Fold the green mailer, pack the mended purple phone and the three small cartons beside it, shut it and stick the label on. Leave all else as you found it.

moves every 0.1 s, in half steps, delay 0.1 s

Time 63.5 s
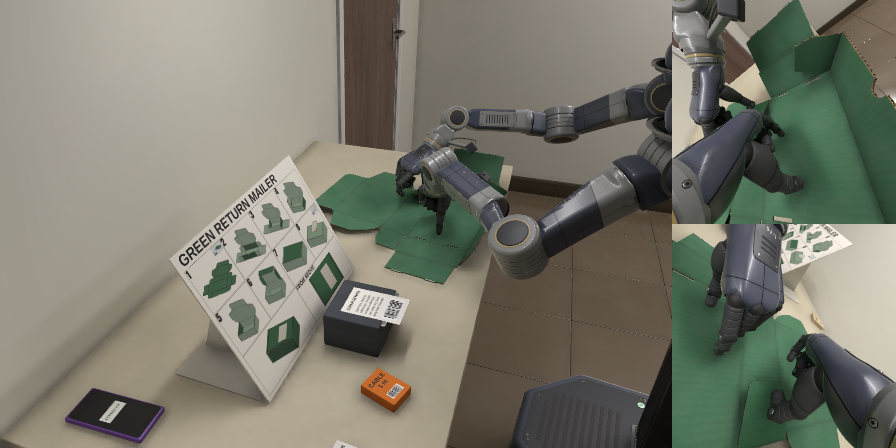C531 R546670586479598497422481440033t518514609i515580610m506544574r490540566l479539560e652634611 L561676556500600501485501401049t515498625i515412626m506456573r490459565l479461558e577633457

R541466560492494509500t498499500e545506527
R536468556493496508500e539500525
R521444531e516482521
R516424507500504496500e505468524
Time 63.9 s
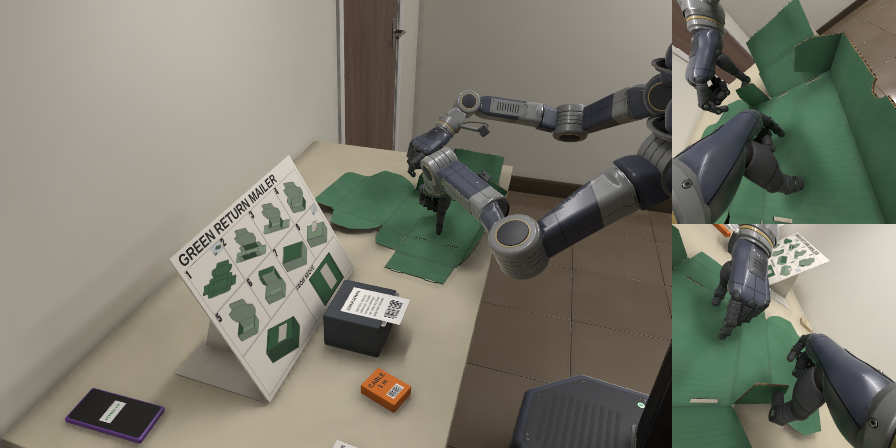C531 R553663596474596492425474439034t516513609i515580610m506544574r490540566l479539560e659635616 L561676556500600501485501401049t515498625i515412626m506456573r490459565l479461558e577633457

R532432501500514488500e516468528
R550448502500522484500
R557460502500524481500
R559468503500526481500
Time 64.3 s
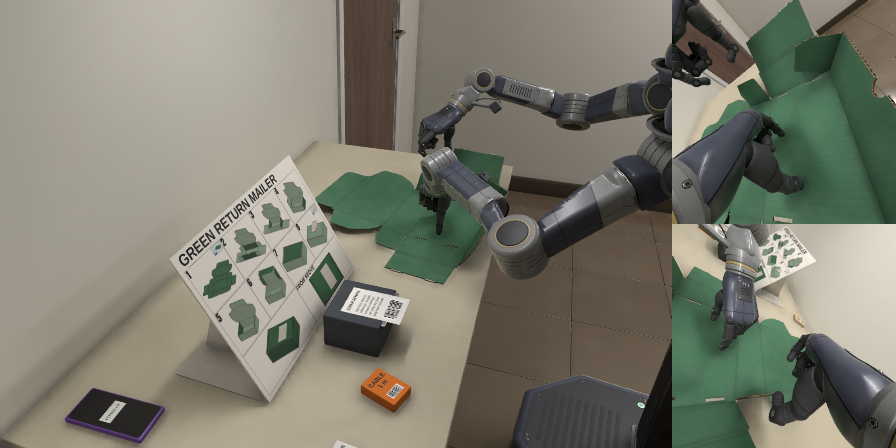C531 R564647597483598495415483450034t516513609i515580610m506544574r490540566l479539560e665628623 L561676556500600501485501401049t515498625i515412626m506456573r490459565l479461558e577633457

R559472503501526479500
R550476502501522482500
R525488501
R505498499
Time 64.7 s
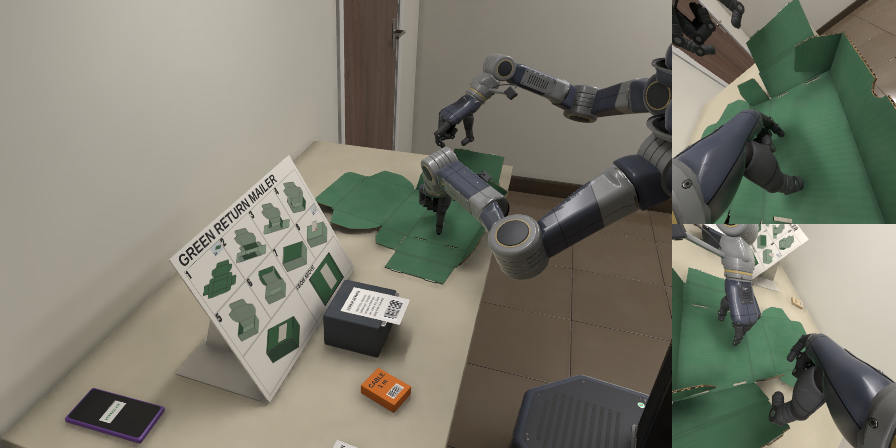C531 R575643597493600498407493464034t516513609i515580610m506544574r490540566l479539560e670624626 L561676556500600501485501401049t515498625i515412626m506456573r490459565l479461558e577633457

R498500499
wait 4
R497500498
hold
hold
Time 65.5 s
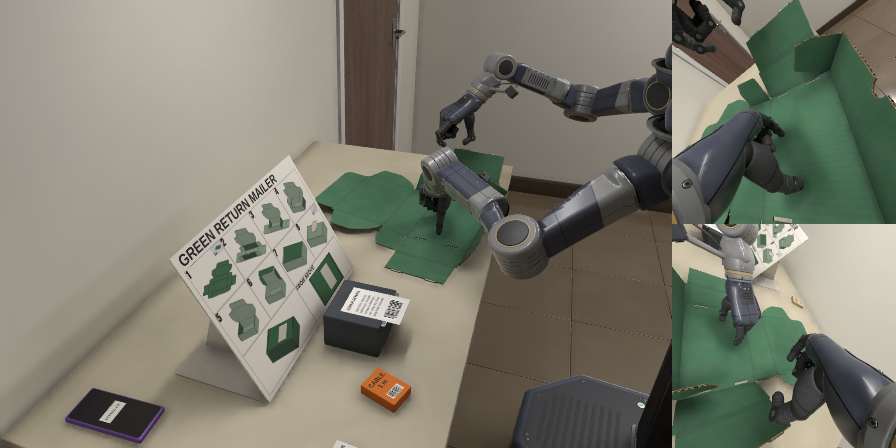C531 R574643597493600498407493463034t516513609i515580610m506544574r490540566l479539560e670624626 L561676556500600501485501401049t515498625i515412626m506456573r490459565l479461558e577633457

hold
Rt500500501i500501501
Rt500497506i500505507m500500508
Rt502490512i502514513m499508528
Rt499482513i504521512m499535546
Rt499479508i505519506m500557540
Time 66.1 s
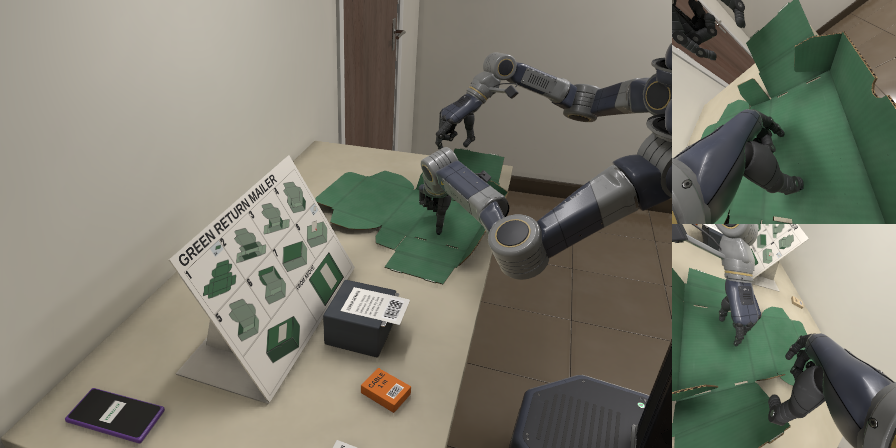C531 R574642597493600498407493463057t517503621i517596624m505552605r490540566l479539560e670624626 L561676556500600501485501401049t515498625i515412626m506456573r490459565l479461558e577633457

Ri503508501m501546522
Ri505502500m501528503
Rt500498499m501513499
hold
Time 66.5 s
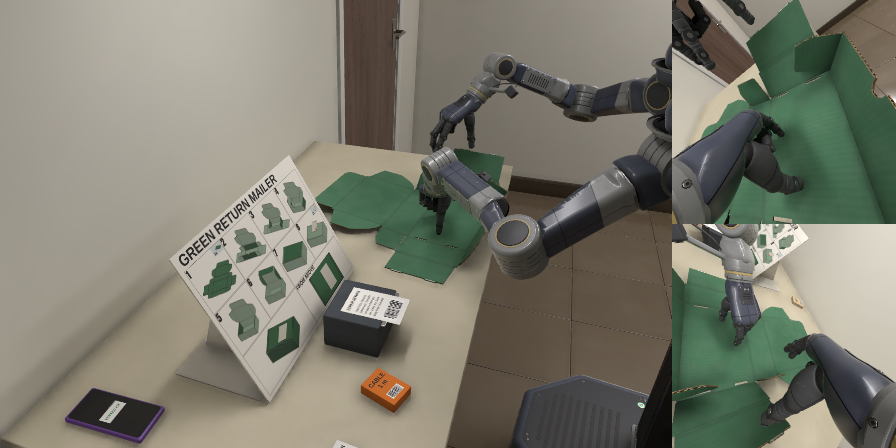C531 R574642597493600498407493463096t515489623i522604625m506601626r490540566l479539560e670624626 L561676556500600501485501401049t515498625i515412626m506456573r490459565l479461558e577633457

hold
hold
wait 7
L500512496t500502500i500494500
R500504493500502500500t500510502i500496501m500496500 L500496493498500499500i500494499m500500501l500500501
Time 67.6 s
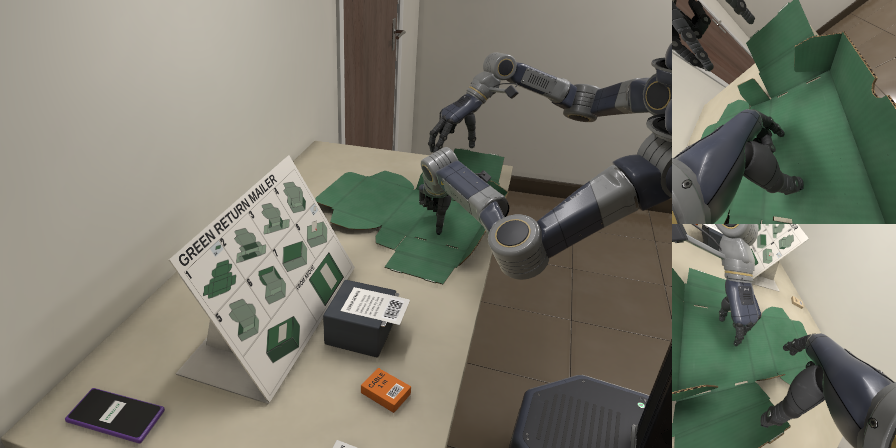C531 R574643597493600498407493463096t515488623i524606624m506606625r490540566l479539560e670624626 L561676556500600500485500401050t515499625i515411626m506456573r490459565l479461558e577633457

R501512459499510497500i500495501m500489500e492498498 L492492482500486500500r500500501
R502522422501518494500t500512501i500490500m500488500 L484490467499472502500t500497500i500501500m500500501
R504526403503522495500t500513500i500488500m500488500 L481490458500466500500t500497499i500504498m500500501e507496460
R503530402503524495500t500511500i500489500m500488500 L481492461500468500500t500497499i500504499
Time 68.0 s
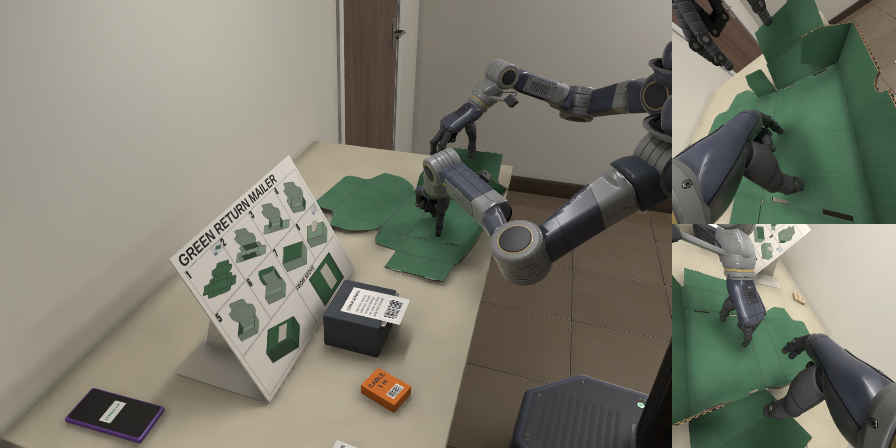C531 R574647583497600499403496474076t515502624i524594625m506593625r490540566l479539560e666625624 L557675550500600500502500400049t515497625i515409625m506456574r490459566l479461559e579633450

R500540409501522494500t500513500i500488500m500488500 L488496477500480500500t501491500i501510500m500500499r500500499
R499554423500518496500t500513500i500488500m500488500 L497494493t501484500i501515500m500500498r500500498l500500499
R500572449501512498500t500506500i500488500m500489500 L500462500t500492501i500508501r500500499
R502584473500508500500t500503500i500495500m500495500e505538480 L504426498499500502500t500505501i500494501m500500501r500500501
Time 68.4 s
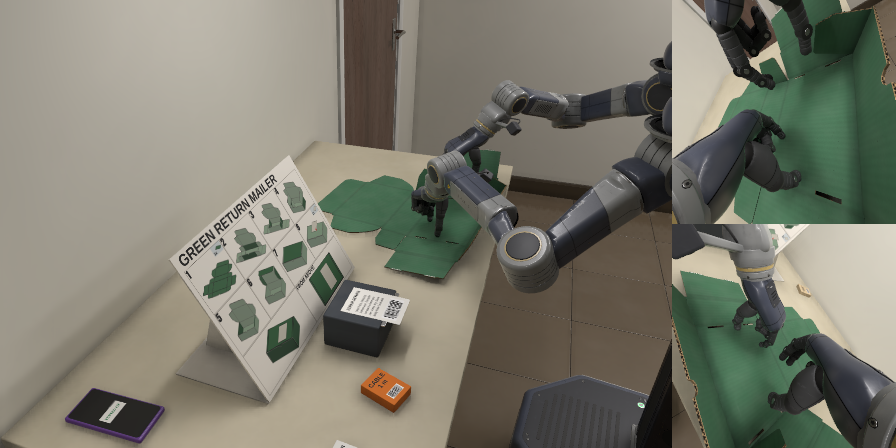C531 R573659567500600500401500488047t515517624i524579625m506578625r490540566l479539560e658630618 L555671547501600500511500401030t516485624i516422625m506456572r490459564l479461559e579631448

R504578489t500502500i500495500m500496500e514534488 L516422481499492502500t499523500i499476500l500500501
R504564498500500500500t500499500i500499500m500499500 L530440462498482499500t500525498i500478499
R503550499t500508499i500494499m500495499r500500499l500500499 L541468443497474498500i500484497
R503540499t500502500i500499500m500499500r500501500l501500500 L546492430497468498500e529506443
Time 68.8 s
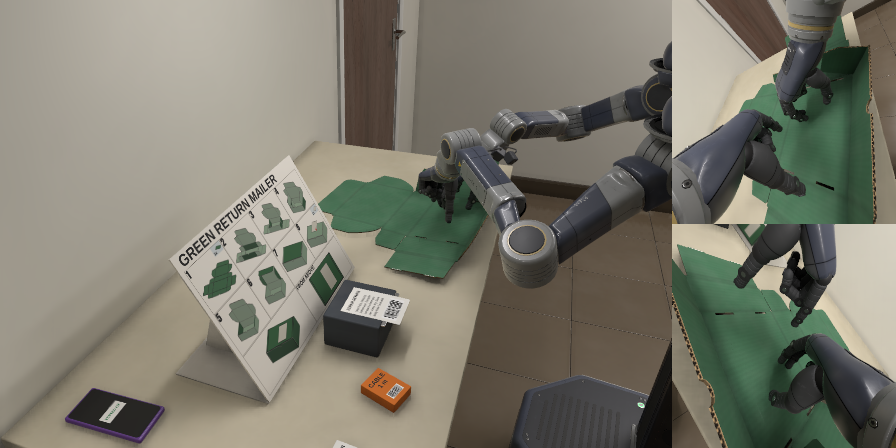C531 R574674565500600500401500489041t515518624i524574625m506574625r490540566l479539559e661637616 L561658539500600499524499403068t515510624i515397625m506456574r490459566l478461559e579628441

R503536499t501510498i500495499m500495499r500500499l500500499 L551502426497464498500e537512438
R503532499t500498500i500502500m500502500r500500501l500500501 L553502427495464497500e539514442
R503530502 L553504427496466495500e544516449
R502530501m500503501 L547506428495466497500
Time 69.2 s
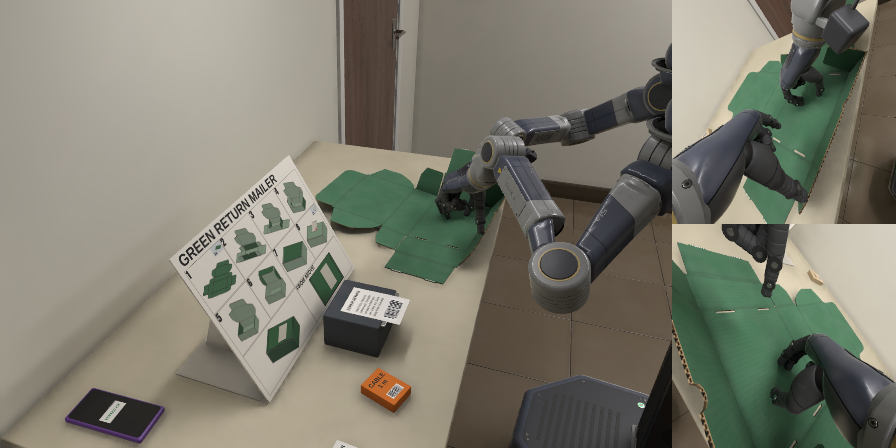C531 R574676565499600500401499489037t515521623i524573625m506573624r490540566l478539560e662638615 L572658522502600497549497413072t515512623i515395623m506456574r490459566l478461559e588631427

Rt501497502i500502501 L546506430495464497500
Ri500503501m500502501 L547504428495464497500
R503530502i500504501 L548504426495466497500
Rt501497502i501505501m500503501 L546510430495466497500e561510457
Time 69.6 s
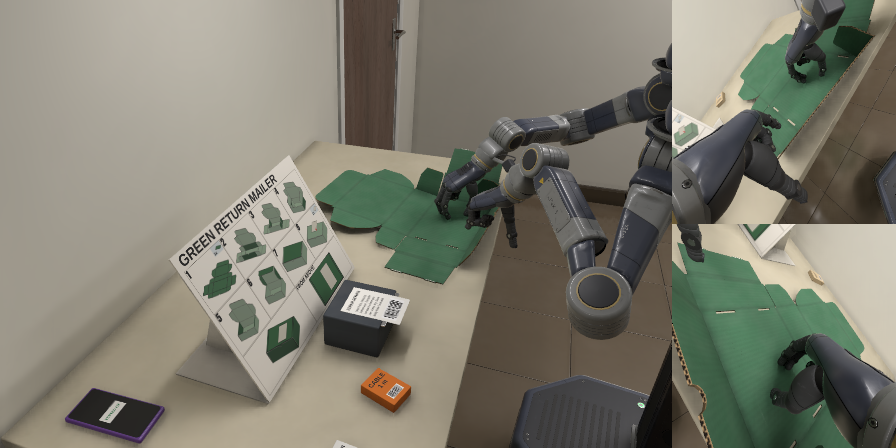C531 R574676565500600500401500489037t514520624i523572625m506573625r490540566l478539560e662638615 L582659508504600496568494427072t515512623i515395623m506456574r490459566l478461559e597634419

L531536448495474497500e564512463
Ri501505501m500503501 L510564471497484498500e567518473
Rt502496501 L495582492497492498500e553518485
Ri500504501 L484582507e528516496
